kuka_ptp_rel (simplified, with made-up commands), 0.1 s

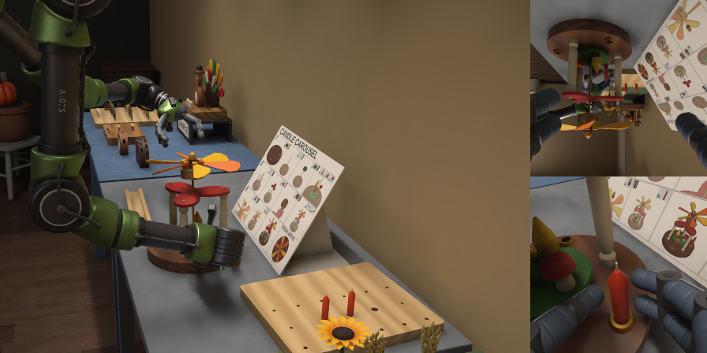R joints 28 -13 86 71 -93 -6, 464 -181 69, 81 45 -37, 50 -87 2, 22, tips 0 -20 146, 12 18 147, -12 19 147. L joints 15 41 43 71 -83 151, 661 166 221, -33 -79 -51, 90 -43 9, 90, tips 0 54 145, 12 -53 146, -12 -53 146. Torso joints 705. Base. Camera -493 -1123 685, 73 61 -32, 65 -76 3

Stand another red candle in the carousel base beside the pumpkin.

R: GRIP(24.8)
